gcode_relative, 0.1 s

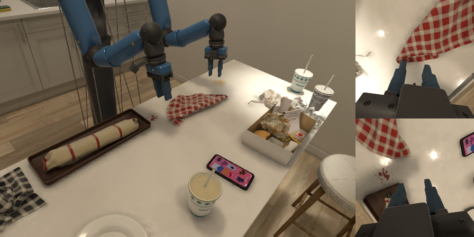R 538 -109 1081, 28 6 -96, 96 -11 27, 39. L 535 234 1059, 20 -4 -98, -92 -35 -18, 34. Base. Camera 1043 -637 1560, -49 61 -63, 73 68 9

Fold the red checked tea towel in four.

T1 G91 G1 X0.0 Y10.2 Z-3.4 A-1.3 B1.1 C0.6 S34.0
T2 G91 G1 X0.0 Y12.7 Z1.3 A0.6 B-0.4 C-3.5 S33.7
